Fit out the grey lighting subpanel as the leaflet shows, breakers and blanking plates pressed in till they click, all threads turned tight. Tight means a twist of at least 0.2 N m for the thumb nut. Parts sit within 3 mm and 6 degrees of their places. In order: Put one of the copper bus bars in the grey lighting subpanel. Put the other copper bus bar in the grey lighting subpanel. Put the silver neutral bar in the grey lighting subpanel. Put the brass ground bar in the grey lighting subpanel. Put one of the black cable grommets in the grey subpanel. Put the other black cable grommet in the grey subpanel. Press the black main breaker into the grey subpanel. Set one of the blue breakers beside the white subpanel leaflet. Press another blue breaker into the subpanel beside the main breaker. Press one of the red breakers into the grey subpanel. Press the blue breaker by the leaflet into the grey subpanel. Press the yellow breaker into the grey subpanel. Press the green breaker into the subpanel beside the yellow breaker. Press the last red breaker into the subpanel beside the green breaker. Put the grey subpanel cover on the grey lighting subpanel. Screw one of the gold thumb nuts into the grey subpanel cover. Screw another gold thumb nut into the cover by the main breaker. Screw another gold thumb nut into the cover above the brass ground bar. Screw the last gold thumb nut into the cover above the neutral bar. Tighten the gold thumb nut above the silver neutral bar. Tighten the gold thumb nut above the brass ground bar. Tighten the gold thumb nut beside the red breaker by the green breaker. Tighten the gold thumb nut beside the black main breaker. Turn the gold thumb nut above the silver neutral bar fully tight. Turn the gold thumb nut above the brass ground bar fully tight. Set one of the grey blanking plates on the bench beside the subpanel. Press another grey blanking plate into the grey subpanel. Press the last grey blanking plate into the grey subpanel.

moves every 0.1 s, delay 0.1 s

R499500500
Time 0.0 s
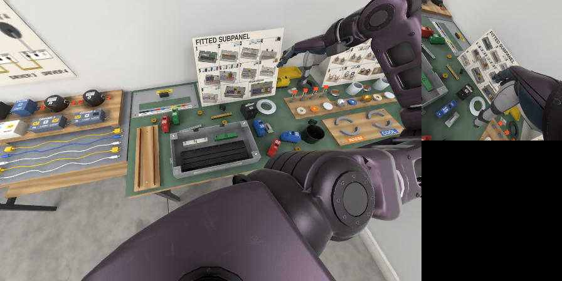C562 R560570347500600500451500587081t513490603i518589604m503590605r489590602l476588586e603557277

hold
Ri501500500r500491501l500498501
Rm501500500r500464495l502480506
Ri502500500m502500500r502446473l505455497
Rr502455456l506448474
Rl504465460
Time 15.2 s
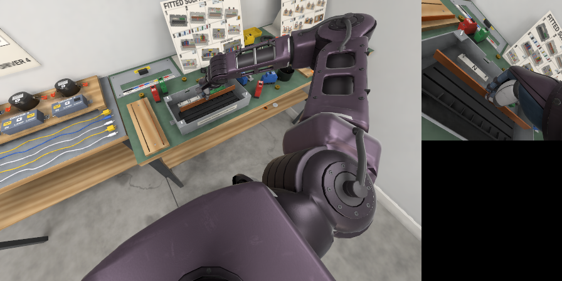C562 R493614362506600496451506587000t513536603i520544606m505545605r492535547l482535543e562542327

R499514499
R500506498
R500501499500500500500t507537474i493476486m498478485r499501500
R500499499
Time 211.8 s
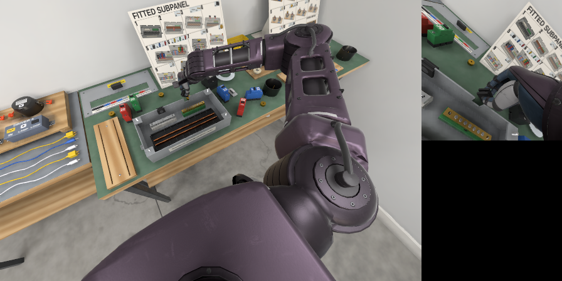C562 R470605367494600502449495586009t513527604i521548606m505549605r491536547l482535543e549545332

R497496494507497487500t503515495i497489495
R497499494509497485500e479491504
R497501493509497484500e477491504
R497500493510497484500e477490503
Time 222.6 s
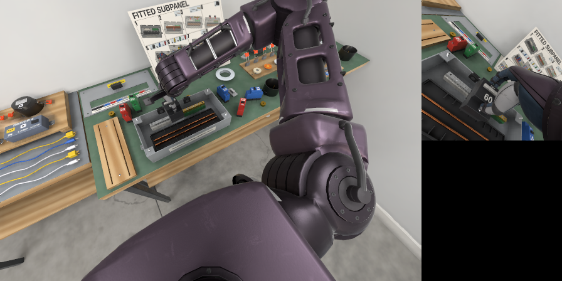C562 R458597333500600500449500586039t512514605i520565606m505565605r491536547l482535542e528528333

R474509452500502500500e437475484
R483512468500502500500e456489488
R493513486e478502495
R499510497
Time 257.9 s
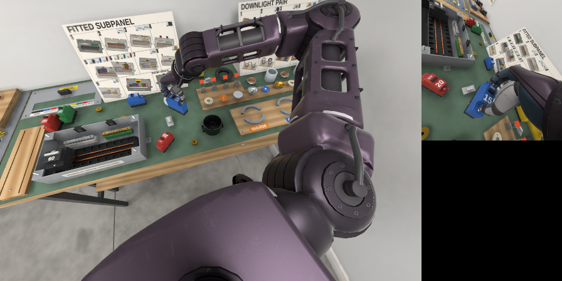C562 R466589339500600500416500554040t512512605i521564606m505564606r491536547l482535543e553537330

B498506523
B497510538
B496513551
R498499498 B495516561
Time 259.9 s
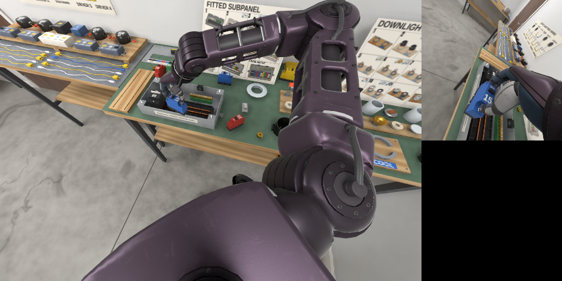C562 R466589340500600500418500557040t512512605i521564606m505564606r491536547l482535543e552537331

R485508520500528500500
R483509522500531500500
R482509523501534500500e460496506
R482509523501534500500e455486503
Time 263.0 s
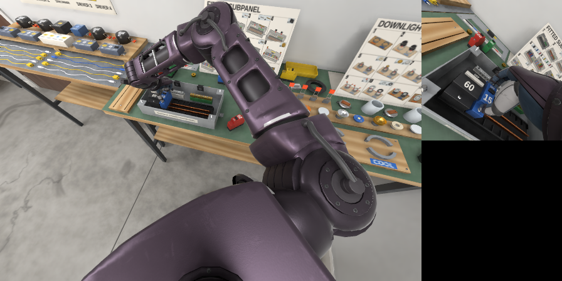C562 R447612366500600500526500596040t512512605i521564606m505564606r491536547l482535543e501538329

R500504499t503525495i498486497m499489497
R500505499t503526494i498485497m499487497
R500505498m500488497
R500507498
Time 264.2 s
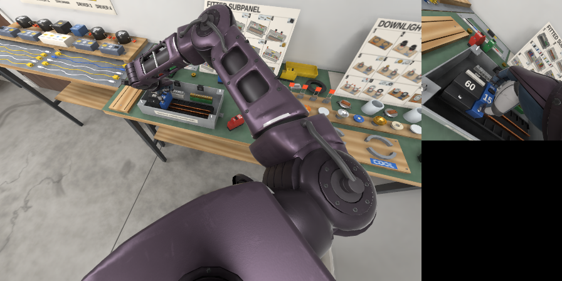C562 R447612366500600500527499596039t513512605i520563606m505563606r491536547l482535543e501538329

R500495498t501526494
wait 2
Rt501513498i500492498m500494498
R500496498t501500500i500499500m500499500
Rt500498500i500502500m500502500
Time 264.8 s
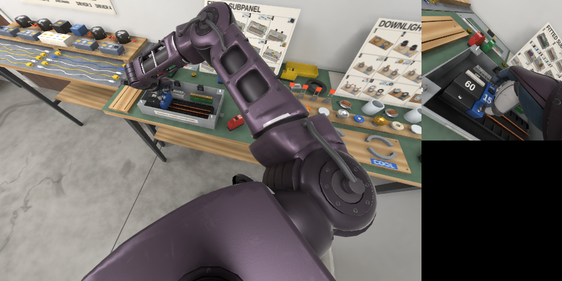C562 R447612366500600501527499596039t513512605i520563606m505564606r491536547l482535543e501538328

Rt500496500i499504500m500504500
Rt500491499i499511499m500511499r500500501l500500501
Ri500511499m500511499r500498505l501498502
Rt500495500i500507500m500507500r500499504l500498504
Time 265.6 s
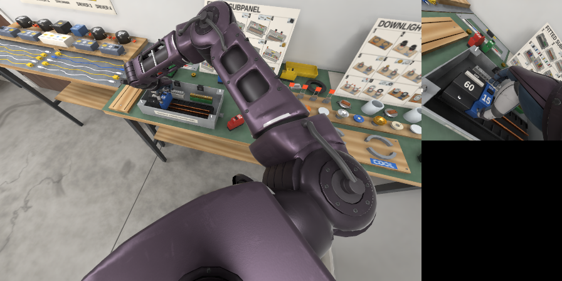C562 R447611366500600501527499596059t513503604i520575605m505575606r491534553l482533547e500537329

R501482498500498500500l500500501
R510477495500491500500r500500501l500500501
R523482491500480500500l500500501e539476508
R534491488500471500500l500500501
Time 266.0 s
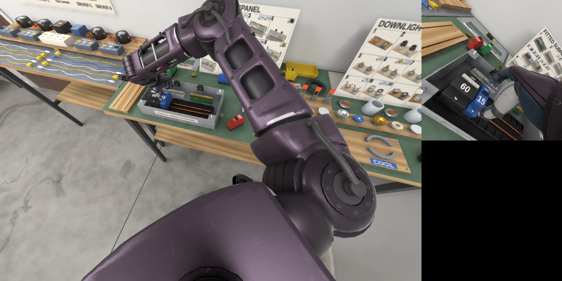C562 R450605366500600501519499598058t513504604i520574605m505575606r491534555l482533548e509531331

R538497485499467500500l500500501e566495510
R539500484499466500500l500500501e573510508
R538500485500467500500l501500501e572513502
R538499485500467500500e571513495
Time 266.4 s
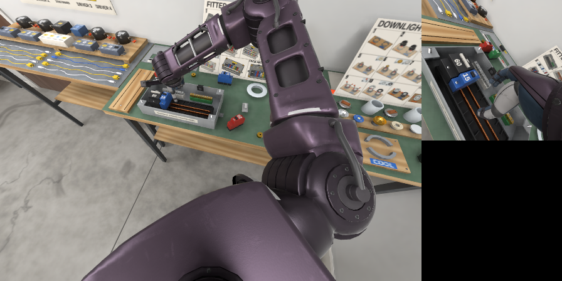C562 R465604360500600500474500596058t513504604i520574605m505575606r491534555l482533549e536532333

R537499485500467500500e566513489
R537499485500466500500e563516484
R538499486499466499500e558515480
R538500486499467499500e552514477
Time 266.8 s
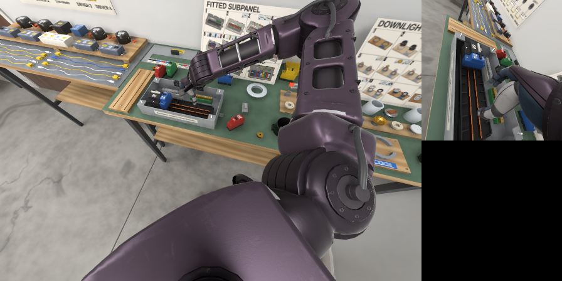C562 R480604354500600501433499574058t513504604i520574605m505575606r491534555l482533550e561537327

R538500486499467500500e546514475
R538500486499467500500e541513474
R538500486499466500500
R537500487499466500500
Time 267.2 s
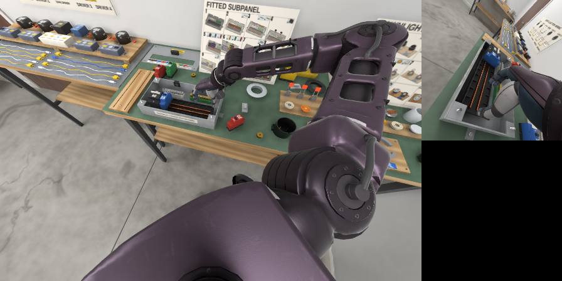C562 R495604349500600501407500536058t513504604i520574605m505575606r491534555l482533550e578542317

R537499487499466500500
R537499486499466499500
R537499485499466499500
R537500485499466499500
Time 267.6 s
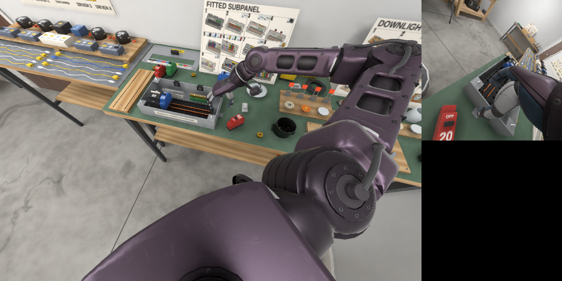C562 R510604343500600501401500490058t513504604i520574605m505575606r491534555l482533550e586546309

R536500486499467500500
R528504489499474499500
R516511494498485499500
R505512498
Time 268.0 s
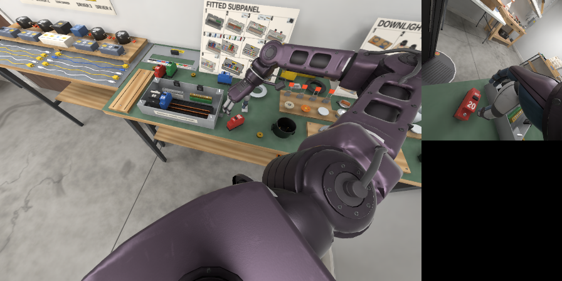C562 R523605338499600501412500452058t513504604i520574605m505575606r491534555l482533550e588547307

R500507499499499499500
hold
hold
hold
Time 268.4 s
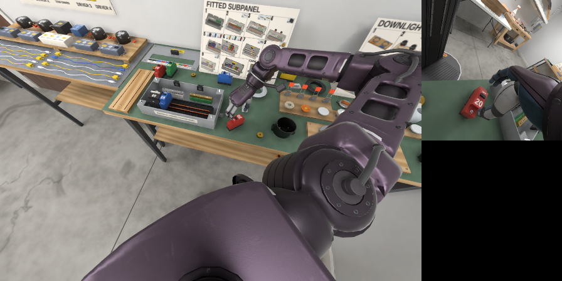C562 R524608338500600500414500450058t513504604i520574605m505575606r491534555l482533550e588547308

hold
hold
hold
R499500500
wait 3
R500511500
R500521500
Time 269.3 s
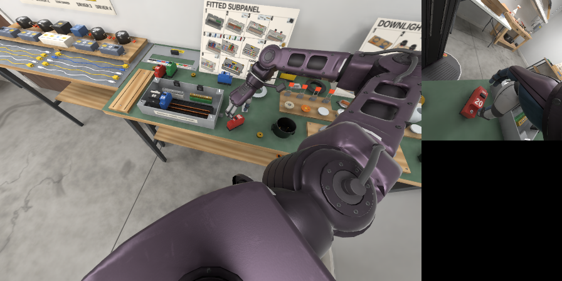C562 R524608338500600500413500450058t513504604i520574605m505575606r491534555l482533550e587547308

R500524501
R499519500
R499511500
hold
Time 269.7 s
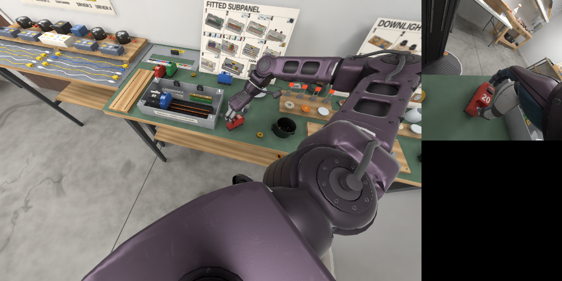C562 R524617339500600500414500450058t513504604i520574605m505575606r491534555l482533550e586548310

R500500499m500499500
hold
hold
Rt500513500i500487500m500488500
hold
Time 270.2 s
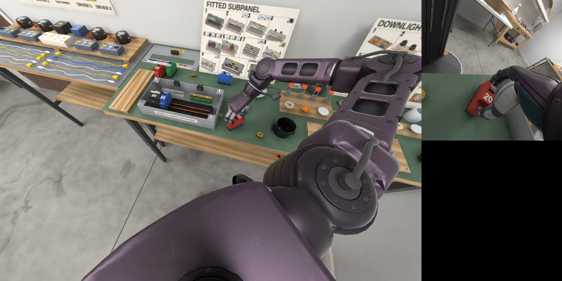C562 R524617339500600500413500450058t513504604i520574605m505575605r491534555l482533550e586548310

Rt500512500i500488500m500488500
Rt500498500i500501500
Rt500501500i500498500m500499500
Rt501508499i499496499m500497499r500500499l500500499
Rt501515498i499493499m500495498r500500497l500500498
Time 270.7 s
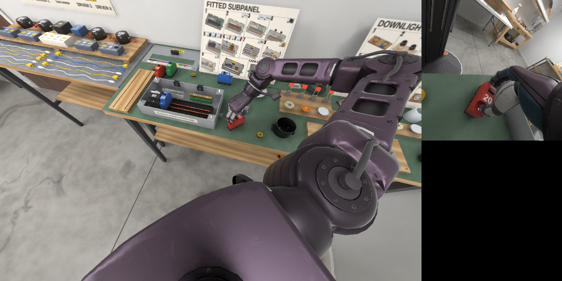C562 R524617339500600500413500450040t513512604i520565605m506565605r491534554l482533548e586548310

Ri499493499
Rt501515498i499492499m499493499l501500498
Rr500500498l501501498
R499494499r500500498
R499484500i500492499r500500498l500500498
R498469500500501500500
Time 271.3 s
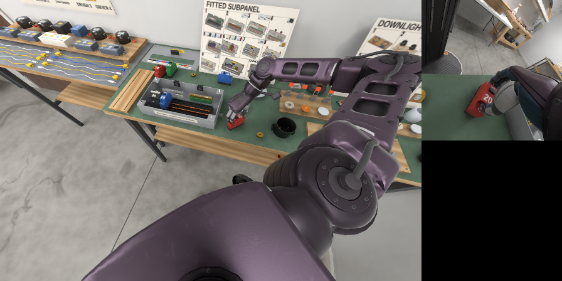C562 R524614339500600500413500450040t513513605i520565605m505565606r492534551l482534546e586548309

R496455500500503500500r500500498l500500498
R489453502500509500500
R478460506500520500500
R470475510500528500500r500501498l500501499
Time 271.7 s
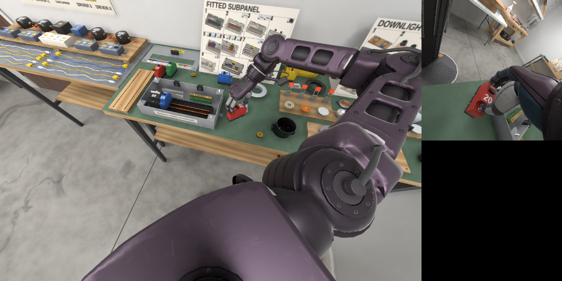C562 R520598340500600500408500462040t513513605i520564605m505565606r492534549l482534544e588546307

R466487511500532500500
R465495511500533500500
R465499511500533500500
R465500511500533501500e485487513
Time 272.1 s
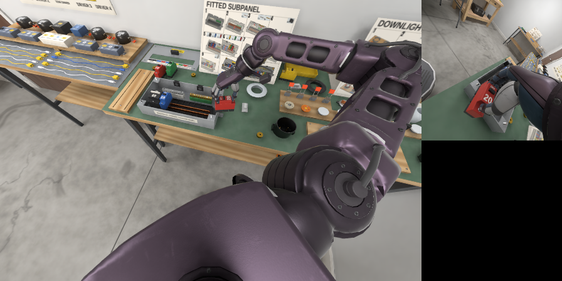C562 R507594345501600500400501506040t513513605i520564605m505565606r492535548l482535543e585545311

R465500511501533501500e482484516
R465499511501533501500
R465500511501533500500
R465500511501533500500
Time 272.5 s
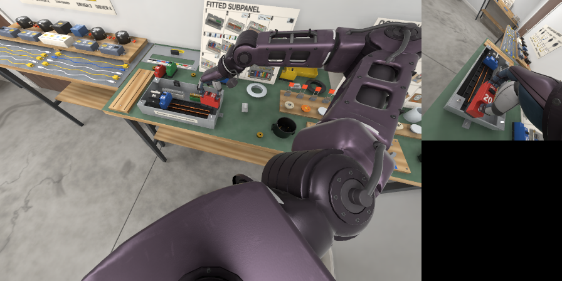C562 R493594350500600500413500549040t513513605i520564605m505565606r492535548l482535543e576539318

R464500511501533500500
R464500511501533501500
R465500511501533500500
R465500512501534500500e446492520
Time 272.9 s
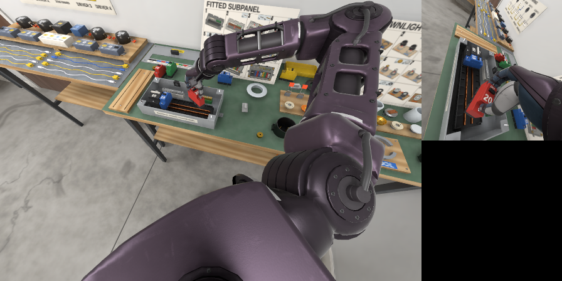C562 R480594355500600500444500583040t513513605i520564605m505565606r492535548l482535543e559536328

R465500511500533500500e443491516
R465500510500533500500t500514498m500493498r500501499e440488511
R465500510500533500500e435482505
R466501510501533499500e431477498
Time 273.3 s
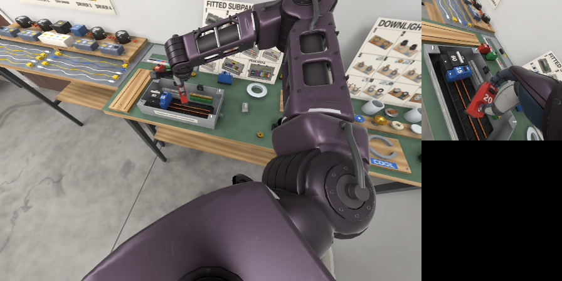C562 R466595360500600499486501599040t512512605i520564605m505565605r492535547l482535543e534530333

R466503511501533499500e430481492
R471511509501528500500e438492490
R481523506501518500500
R492529502501509500500
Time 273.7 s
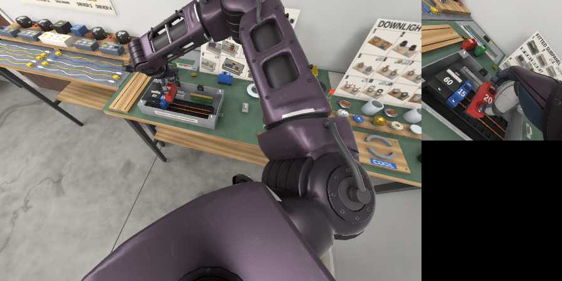C562 R455600364500600499524500597040t512512605i520564605m505564605r492536547l482535543e511527330

R498524500
R500514499
hold
R499501498
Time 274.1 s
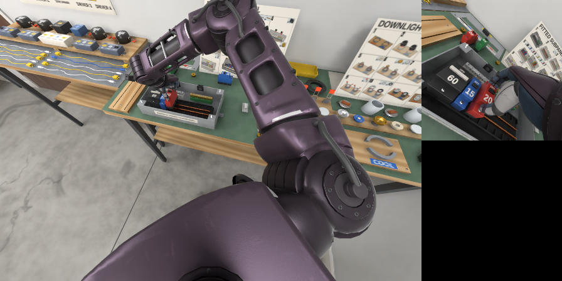C562 R454607364500600500527500596040t512512605i520564605m505564605r492536547l482535543e508532331

hold
hold
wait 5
R501498498
hold
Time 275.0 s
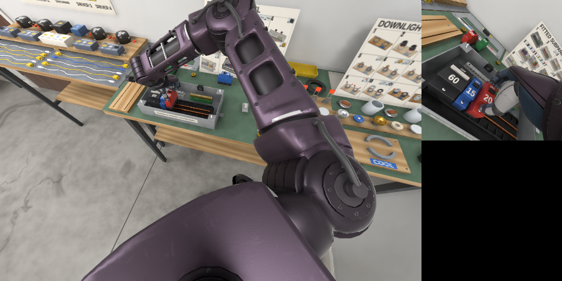C562 R454607364500600500526500596040t512512605i520564605m505564605r492536547l482535543e508532331

R500499498
hold
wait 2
R498502500500501500500
R497506501
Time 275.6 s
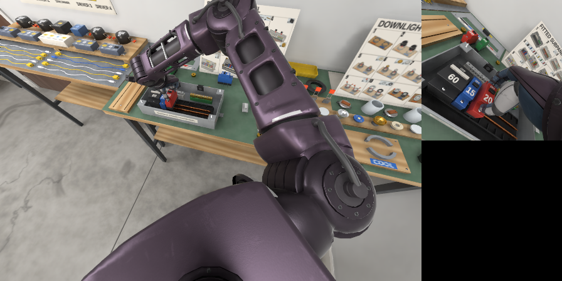C562 R454607364500600500526500596040t512512605i520564605m505564605r492536547l482535543e508533331

R497507500500501500500
R498506499
R499506499
R500506499t502515498i499493499m500494498
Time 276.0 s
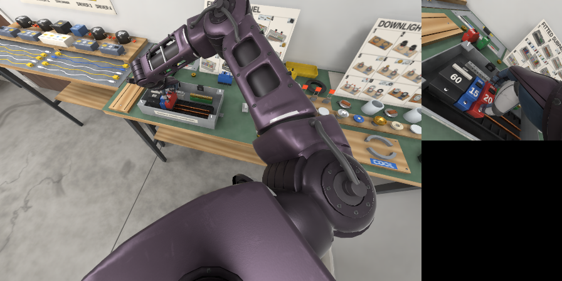C562 R453610364500600500528500596040t512512605i520564605m505564605r492536547l482535543e507535331

hold
hold
hold
R500502498t501518497i499491499m500492498
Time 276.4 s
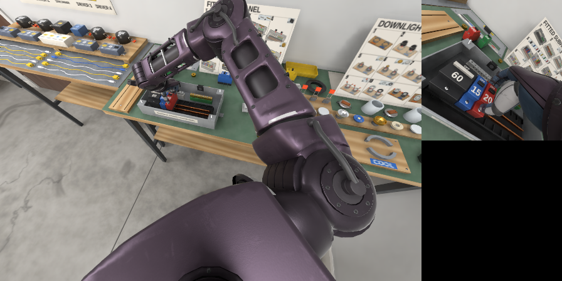C562 R453612364500600500528500596040t513512605i520564605m505565605r492536547l482535543e507536331

R500505499t502524494i499488498m500489497
R500506499t502525494i499487498
R499506498t502526494i499486498m500488497
R499508499i499486497
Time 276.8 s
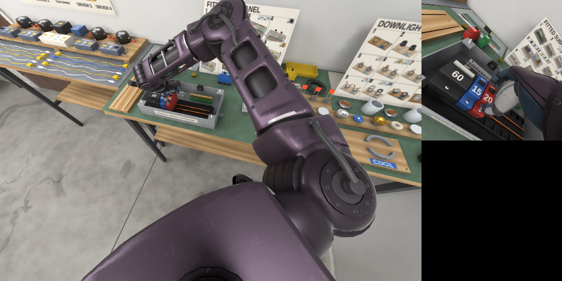C562 R453613365500600500528500596039t512513604i520564605m506564605r492536547l482535543e506537331

R500509499
R500510499
R499508499
R499505499
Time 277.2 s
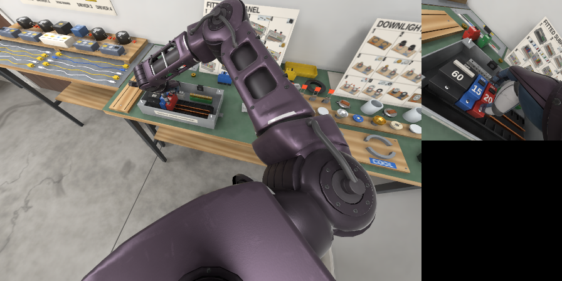C562 R453613365499600500528500596039t512513605i520564605m506564605r492536547l482535543e506537332

R499501499e497497499
R499498499
R499496498
hold
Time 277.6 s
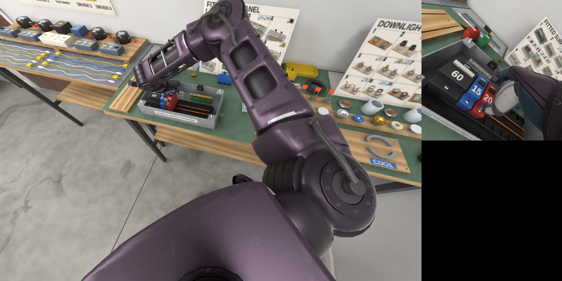C562 R454613365500600500528500596039t512513605i520564605m506564605r492536547l482535543e506536331

R499496498
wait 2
Rt501513498i499493499m499493498
Rt500499500i500499500m500499500
R499497499t500498500i500502500m500502500
Rt500496500i500504500m501504500
